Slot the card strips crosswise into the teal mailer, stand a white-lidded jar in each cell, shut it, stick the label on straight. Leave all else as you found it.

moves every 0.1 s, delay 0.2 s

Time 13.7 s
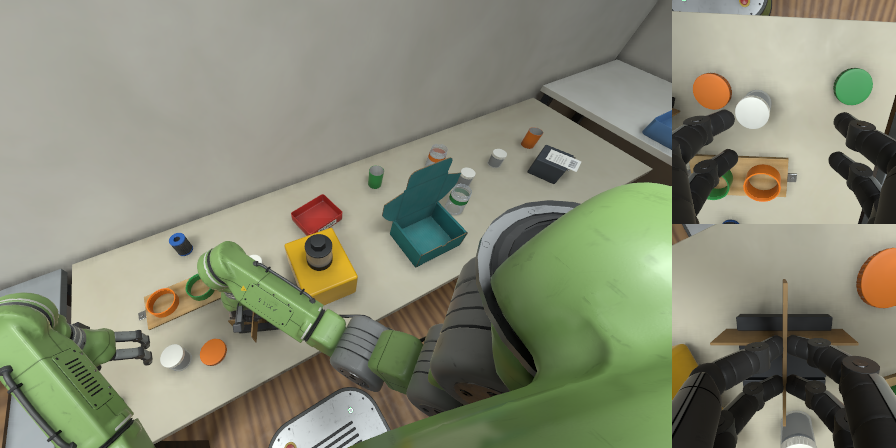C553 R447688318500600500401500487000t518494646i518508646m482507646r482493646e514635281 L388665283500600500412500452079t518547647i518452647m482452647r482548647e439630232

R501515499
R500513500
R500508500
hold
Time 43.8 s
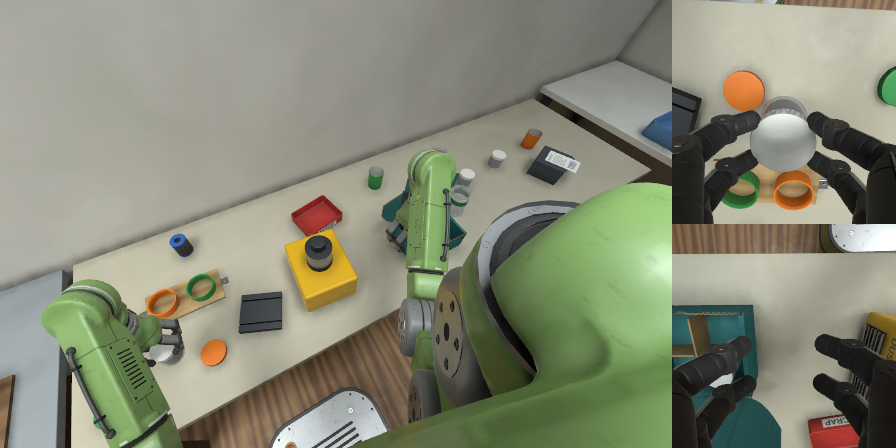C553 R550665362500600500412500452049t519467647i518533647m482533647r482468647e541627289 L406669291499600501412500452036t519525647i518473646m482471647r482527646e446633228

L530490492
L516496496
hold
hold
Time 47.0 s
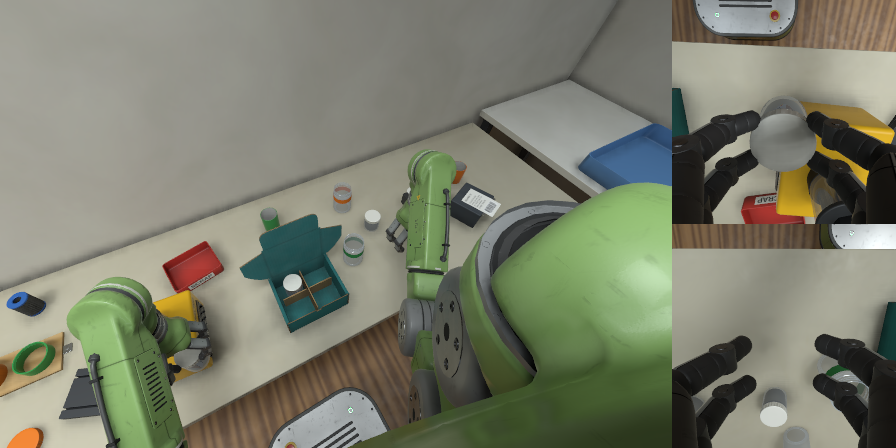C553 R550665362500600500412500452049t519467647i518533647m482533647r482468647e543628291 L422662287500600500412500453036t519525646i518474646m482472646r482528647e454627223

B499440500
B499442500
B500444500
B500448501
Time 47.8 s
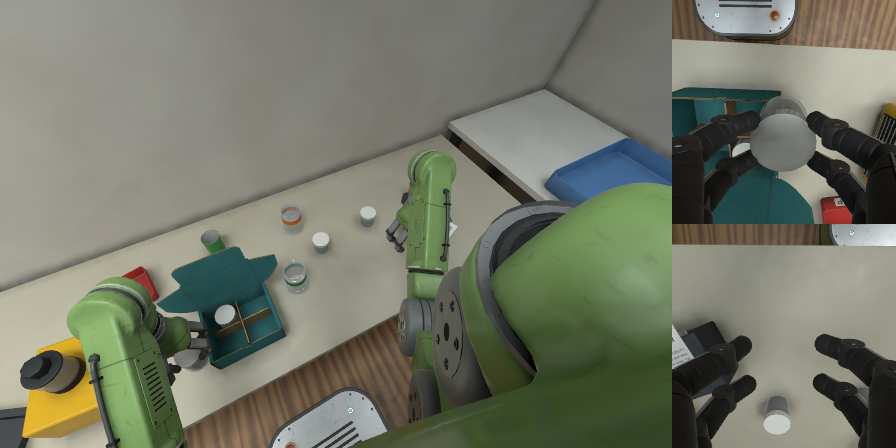C553 R550666362500600500412500452049t519467647i518533647m482533647r482468647e542627290 L422662287500600500412500453036t519525646i518474646m482472646r482528647e453627222

B500467500
B500473500
B499478500
B499482500
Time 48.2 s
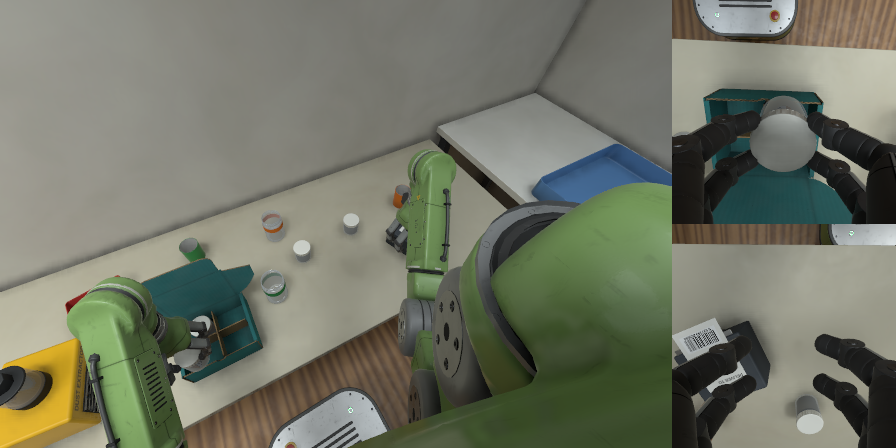C553 R549666362500600500412500452049t519467647i518533647m482533647r482468647e541627290 L422661287500600500412500453036t518525647i518474646m482472646r482528647e451627222

Li501516496m501518495r501483495 B500487501
Li501516496m501518495r501483495 B500493500
Li501516496m501518495r501483495
R498500499500500500500 Li501516496m501518495r501483495
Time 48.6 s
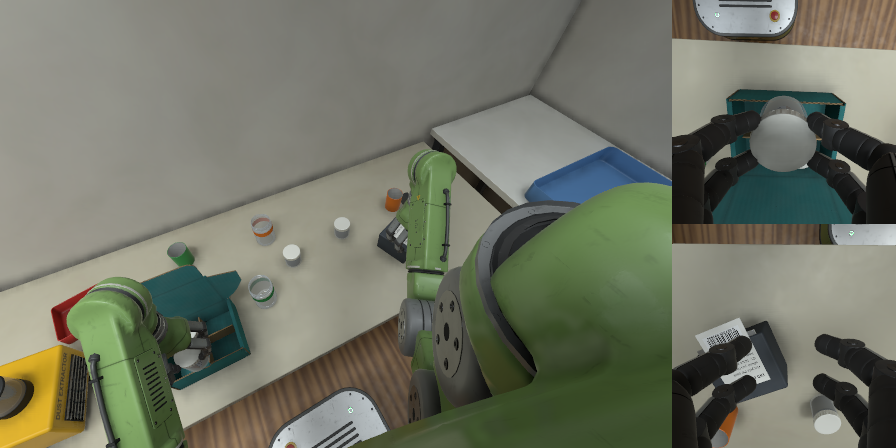C553 R549665362500600500412500452049t519467647i518533647m482533647r482468647e540628290 L422661287500600500412500453036t518525647i518474646m482472646r482528647e450627222

Li501516495m501518495r501483495
hold
hold
L499505509
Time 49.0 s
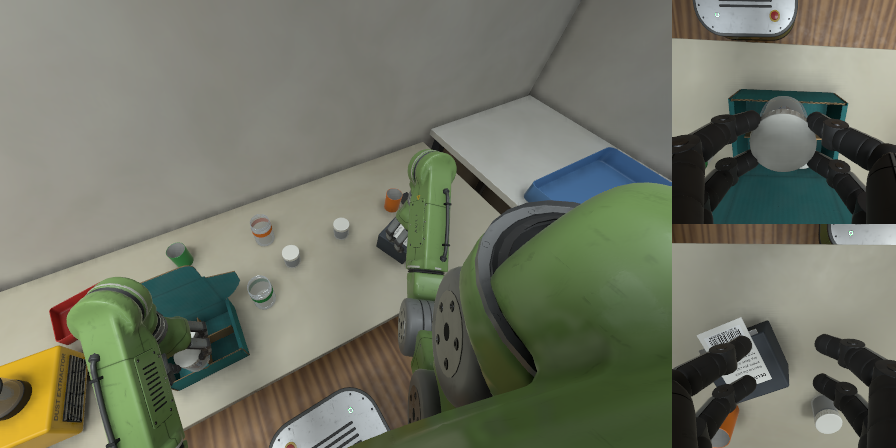C553 R550665362500600500412500452049t519467647i518533647m482533647r482468647e541627290 L423662287500600500412500453036t518525647i518474646m482472646r482528646e451627222

L495511520e493504517
L492518533i501516496m501518495r501483495e489503527
L490522542500501500500i501516496m501518495r501483495e487502533
L490524547i501516496m501518495r501483495
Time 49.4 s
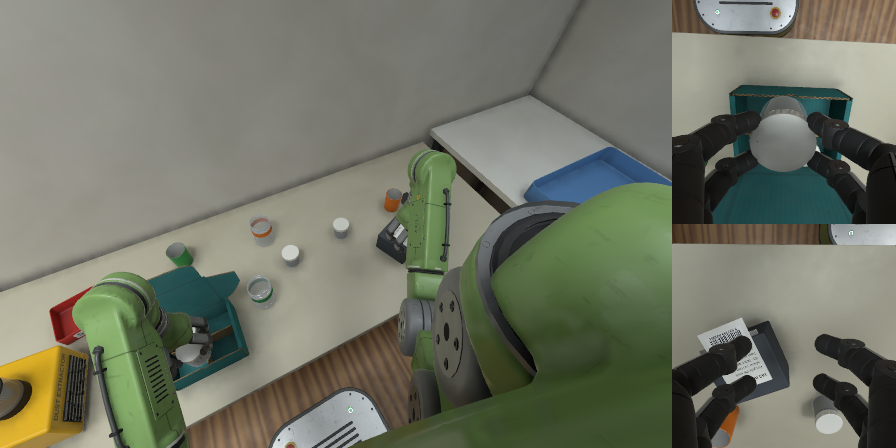C553 R549665362500600500412500452049t519467647i518533647m482533647r482468647e540627290 L421664293500600499412500453036t518525647i518474646m482472646r482528646e448628228

L490525545i501516495m501518495r501483495
L491531535
L494536521
L497536509
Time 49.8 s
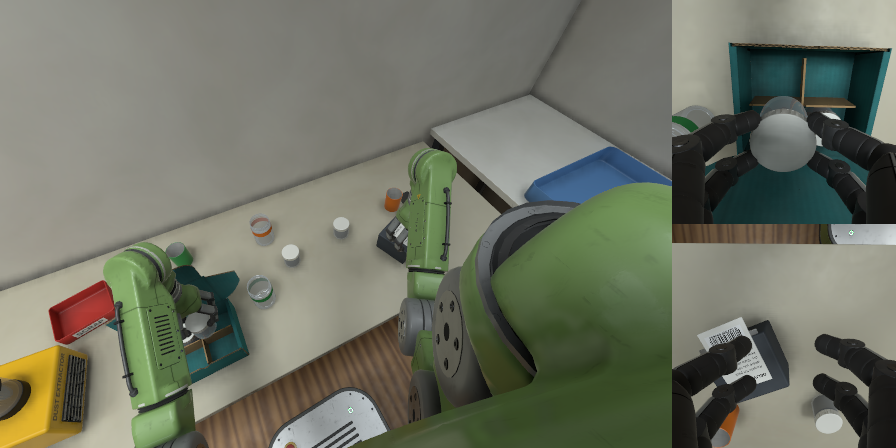C553 R550665362500600500412500452049t519467647i518533647m482533647r482468647e541627289 L417674312500600498411500454036t518525647i518474646m482472646r482528646e443630243

L498532502i501516496m501518495r501483495
L499527498i501516496m501518495r501483495
L499521498i501516496m501518495r501483495
L499517498i501516495m501518495r501483495
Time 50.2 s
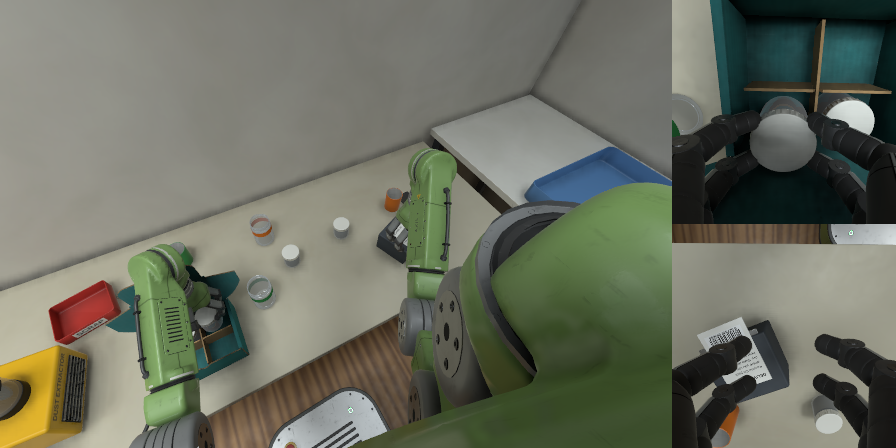C553 R550665362500600500412500452049t519467647i518533647m482533647r482468647e541627290 L415689316500600499411500454036t518525647i518474646m482472646r482528646e442634245

L499514498
L499509498
hold
Li501516496m501518495r501483495
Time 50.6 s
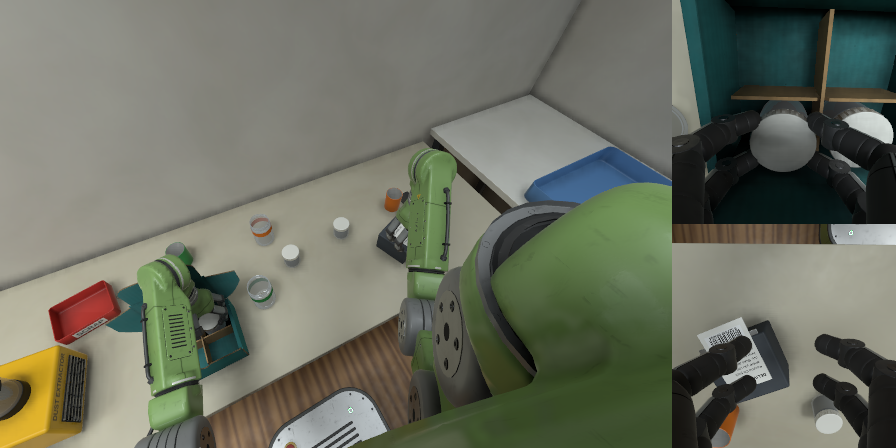C553 R550665362500600500412500452049t519467647i518533647m482533647r482468647e541627290 L415696315500600499411500454036t518525647i518474646m482472646r482528646e442636244

Li501516496m501518495r501483495
Li501516496m501518495r501483495
Li501516495m501518495r501483495
hold
L500500499
Li501516495m501518495r501483495
Li501516496m501518495r501483495
Li501516496m501518495r501483495
Li501516496m501518495r501483495
R496502502t500494500i500506500m500506500r500494500 Lt500494499i501508498m501509498r501491498
R489504508t500489500i500511500m500511500r500489500e498497506 L500501499t500501500i500501500m500501500r500499500
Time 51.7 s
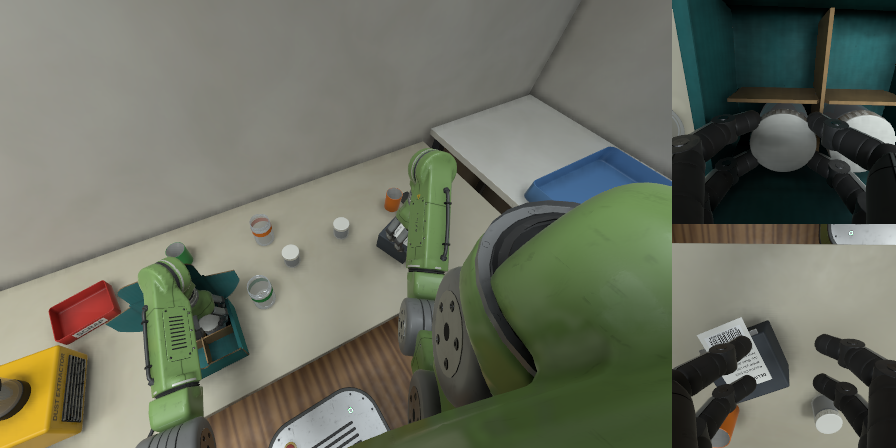C553 R550665362500600500412500452049t519467647i518533647m482533647r482468647e541627290 L415696315500600499411500454036t518525647i518474646m482472646r482528646e442636243

R479507517t500486500i500515500m500515500r500485500e495496512 Li500499500m500499500r500501500
R467511526e492501522 Lt500501500i500499500m500499500r500501500e500499500
R460513532 Lt500502500i500498500m500498500r500502500
R456513535 Lt500503500i500497500m500497500r500502500
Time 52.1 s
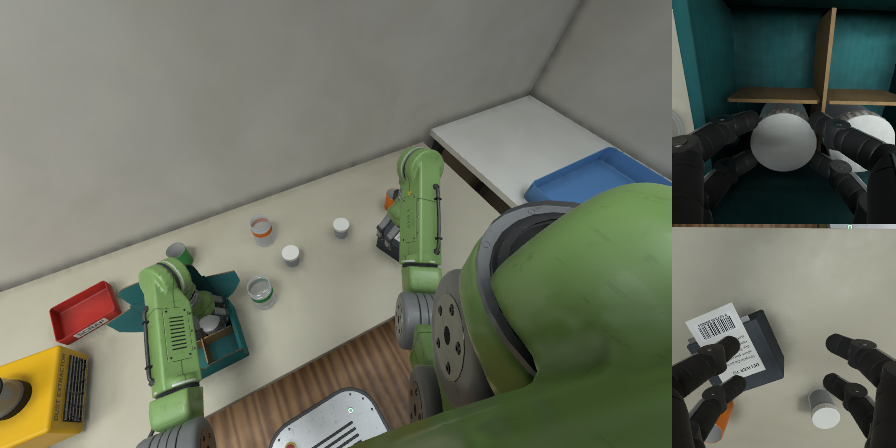C553 R541668369500600499412500452075t519454647i518546647m482545647r482455647e539627296 L415696315500600500411500454040t519527647i518472647m482470647r482529647e442636244

R455514536 L500495499t500506500i500495500m500495500r500505500
R454514535501501501500 L500485499i500496500m500497500
R455513535 L497471496t500502500i500498500r500502500
R457513534 L493459490m500501500
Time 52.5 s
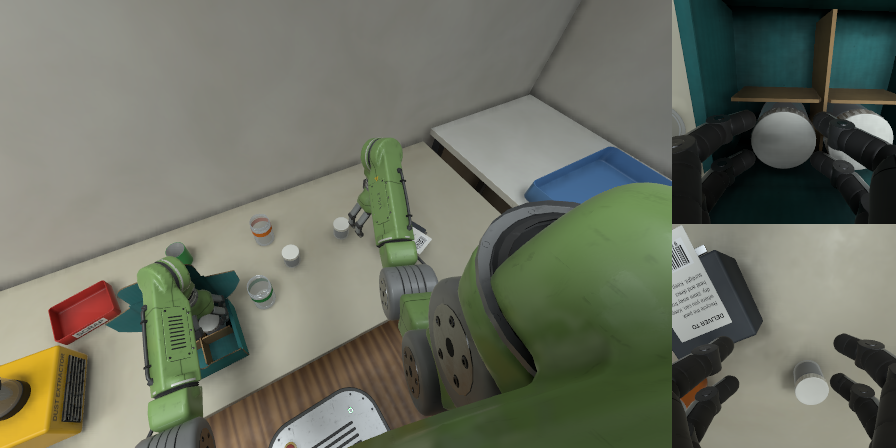C553 R522673384501600499412500452079t519453647i518548647m482548647r482452647e532626310 L415693315500600500411500454049t519532647i518468647m482466647r482533647e442635243

R463511529 L485455479m500502500r500499500
R472508520 L476461467500499500500
R483504511 L470469458
R494502504 L468473455499499500500
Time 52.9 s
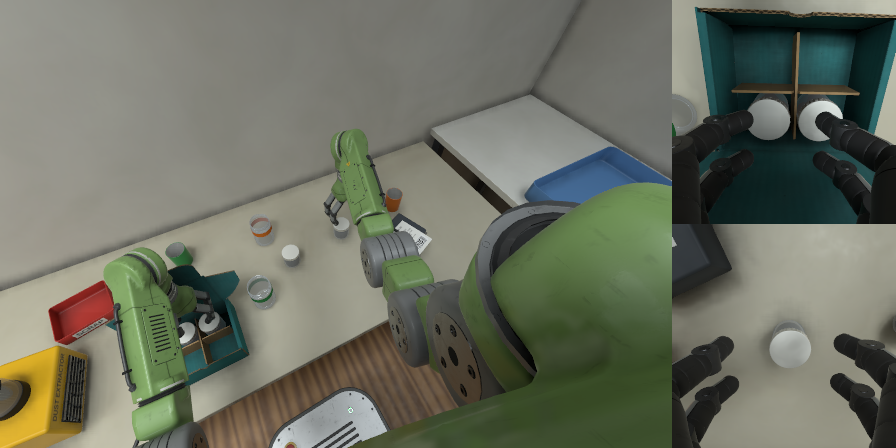C553 R507678396500600499412500453079t519453647i518548647m482548647r482452647e525620322 L409676307500600501412500453049t519532647i518467647m482467647r482533647e442631239

L472478461499499500500
L479484471
L488491483
L494497492
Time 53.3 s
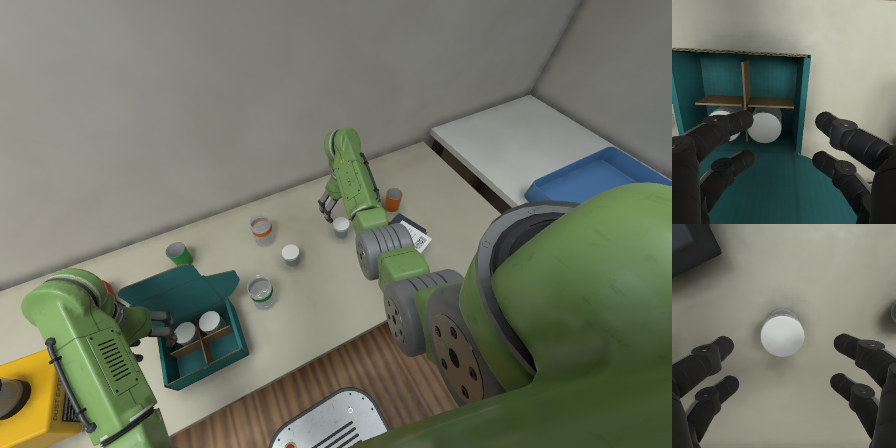C553 R505679398500600499412500453079t519453647i518548647m482548647r482452647e524619324 L397666292500600501412500452049t519532647i518467647m482467647r482533647e442626233

hold
R500500499
hold
R500504499t500506500i500495500m500495500r500505500
R500511500
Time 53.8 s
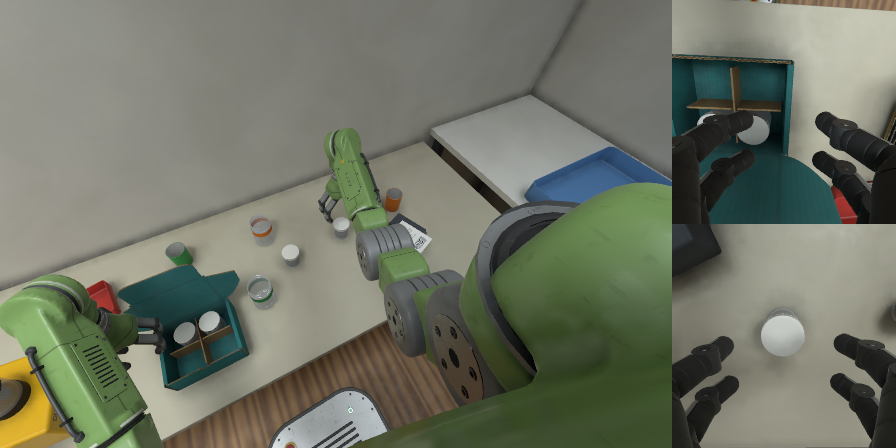C553 R505679398500600500412500453079t519453647i518548647m482548647r482452647e524619323 L396665290500600500412500452049t519532647i518467647m482467647r482533647e442625232

R501520500m500495500r500505500
R501527499t500505500i500495500m500495500r500505500
R501528499t500504500i500495500m500495500r500505500
R500525499t500505500i500495500m500495500r500505500
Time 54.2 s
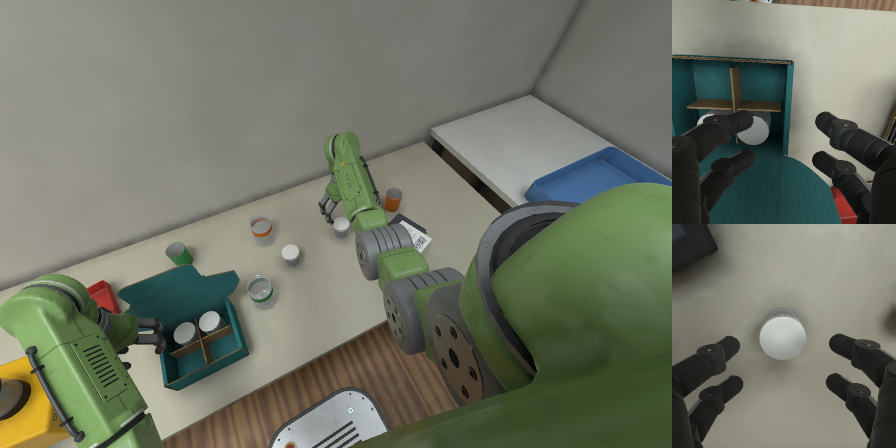C553 R505685398500600499412500453069t519458647i518544647m482543647r482457647e524620324 L396665290500600500412500452049t519532647i518467647m482467647r482533647e442625232

R500521499501500500500t500505500i500495500m500495500r500505500
R500518499t500505500i500495500m500495500r500505500
R501513499t500505500i500495500m500495500r500505500
R500506499t500505500i500495500m500495500r500505500
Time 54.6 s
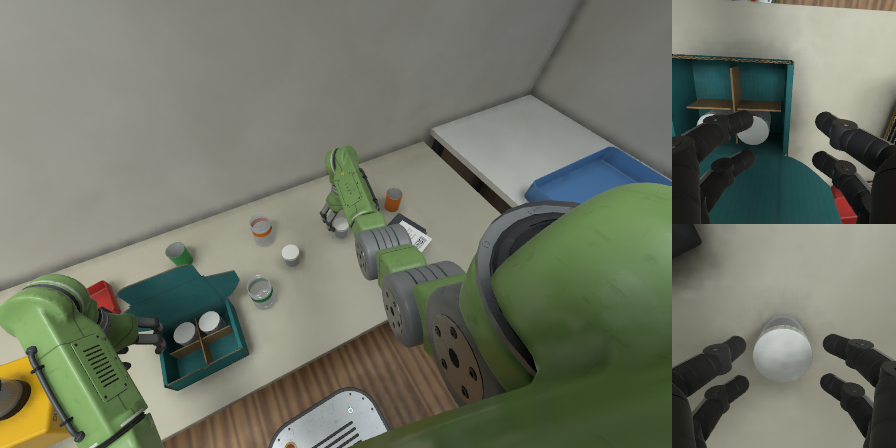C553 R505695398500600499412500453057t519464647i518538647m482538647r482462647e524621324 L396665290500600500412500452049t519532647i518467647m482467647r482533647e442625232

Rt500505500i500495500m500495500r500505500
Rt500505500i500495500m500495500r500505500
Rt500505500i500495500m500495500r500505500
Rt500505500i500495500m500495500r500505500
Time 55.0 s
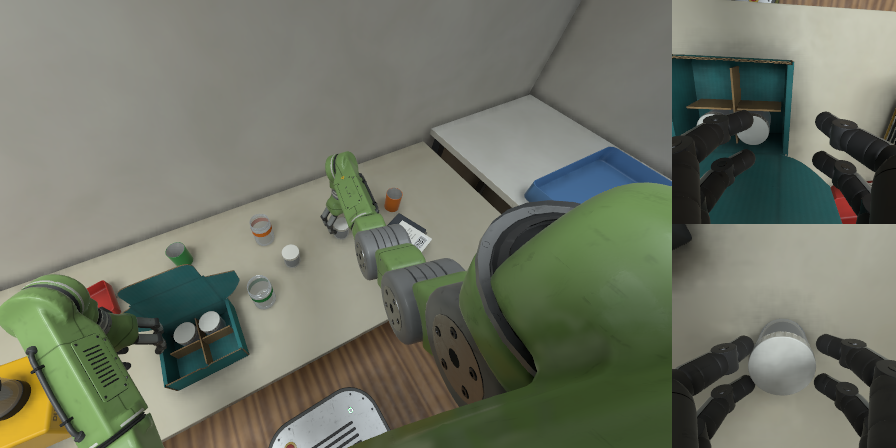C553 R505697398500600500412500453046t519470647i518532647m482532647r482468647e524621324 L396665290500600500412500452049t519532647i518467647m482467647r482533647e442625232

R501494500t499500500i500495500m500499500r500505500
R501483500t500501500i500498500m500498500r500501500
R500467499t500506498i500492498m500492498r500507498
R499451497t500511497i500487496m500485496r500514496
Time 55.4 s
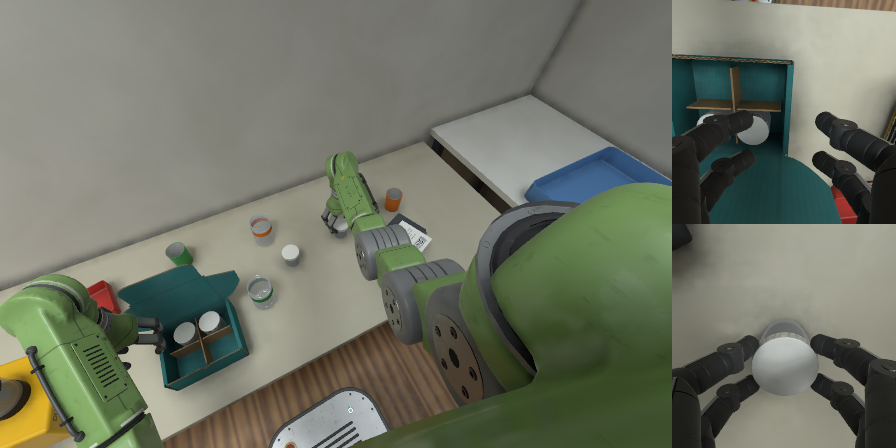C553 R505695398500600500412500453040t518472647i518529647m482530647r482471647e524621324 L396665290500600500412500452049t519532647i518467647m482467647r482533647e442625232

R493446487t500513496i500483495m500481495r500518495
R483454471
R474469457m500483495
R469484448
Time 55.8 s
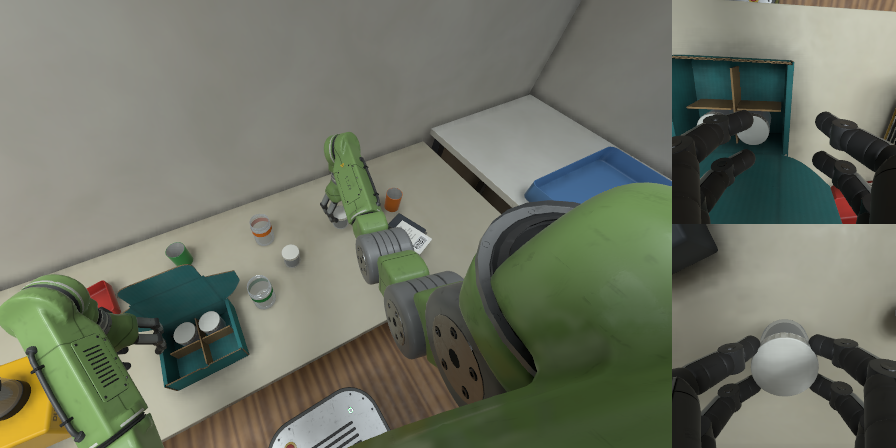C553 R503676394500600501412500453036t519475646i518527646m482528646r482473646e523622318 L396665290500600500412500452049t519532647i518467647m482467647r482533647e441625232

R467493444
R466496442499501500500
R466496442
R466497443
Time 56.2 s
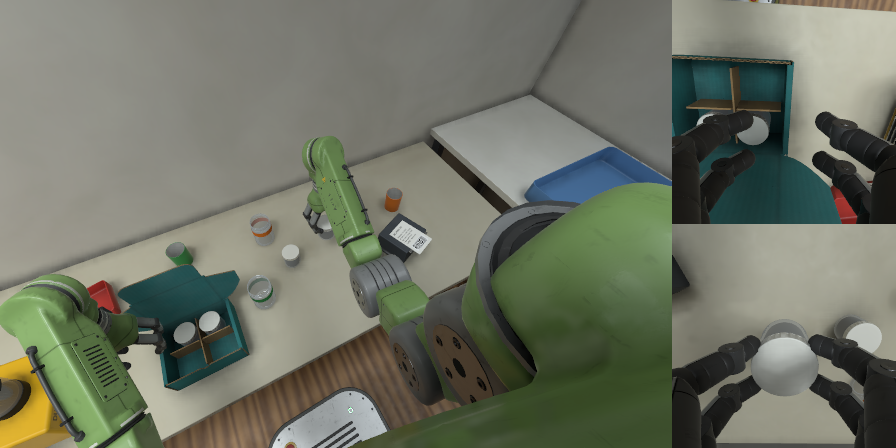C553 R490669373500600501412500453036t519475646i518527646m482528646r482473646e521627303 L396665290500600500412500452049t519532647i518467647m482467647r482533647e442625233

R467497443e499501471
R467497443
R467496443
R467497444
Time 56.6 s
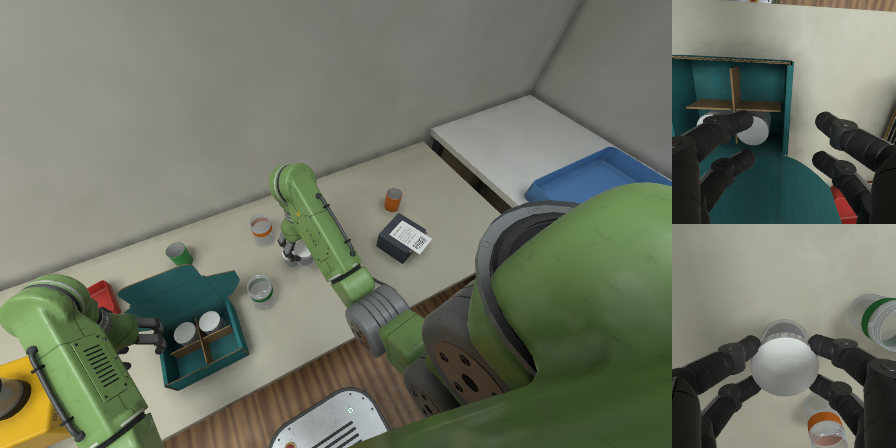C553 R476668349500600501411501454036t519475646i518527646m482528646r482473646e520630289 L396666290500600500412500452049t519532647i518467647m482467647r482533647e442626232

R472497452
R479499464499501500500
R487499477
hold
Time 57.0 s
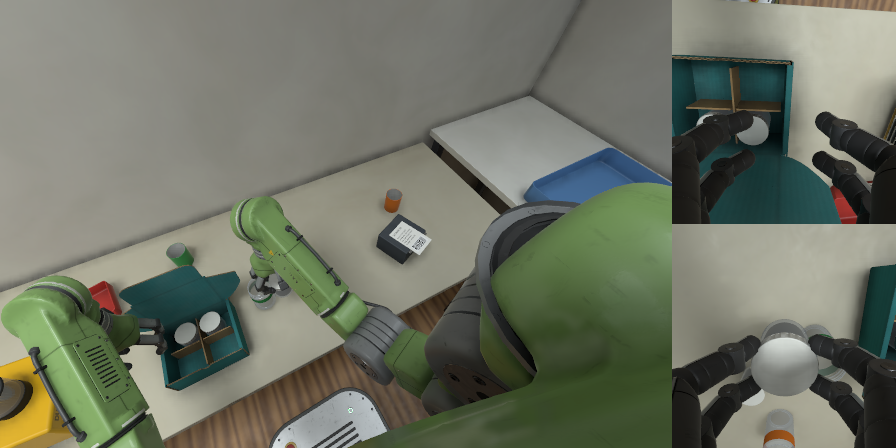C553 R463666328500600501411501454036t519475646i518527646m482528646r482473646e519631282 L396666290500600500412500452049t519532647i518467647m482467647r482533647e442626233

hold
R501501499
hold
B500504500
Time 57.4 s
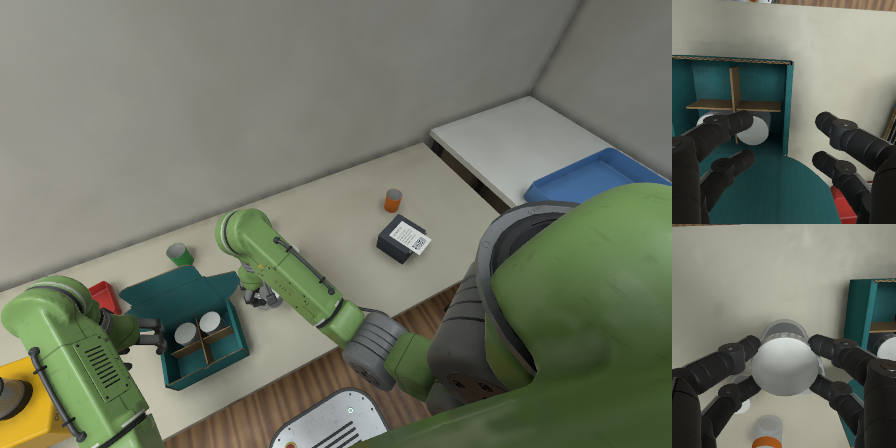C553 R461666324500600500411500454036t519475646i518527646m482528646r482473646e519631282 L396666290500600500412500452049t519532647i518467647m482467647r482533647e442626232

B498513500
B496526500
B494539500
B494549501
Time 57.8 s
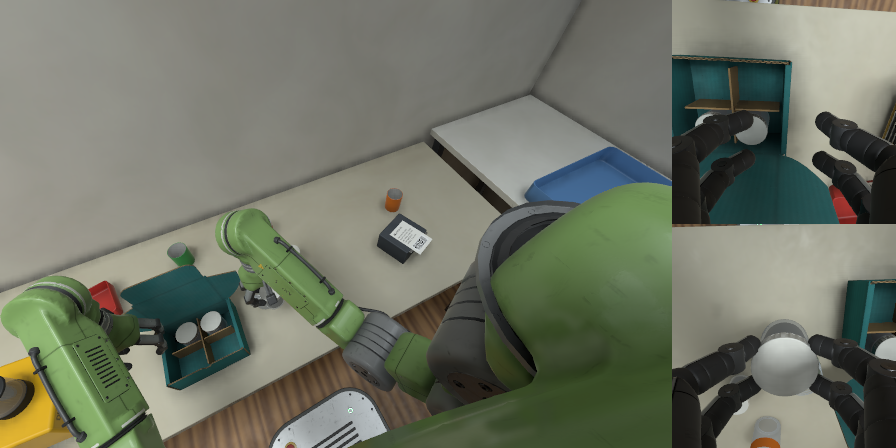C554 R460666324500600500411500454036t519475646i518527646m482528646r482473646e516631279 L395666289499600500412499452049t519532647i518467647m482467647r482533647e439626230

B493553501
B493553500
B493549500
B494541500
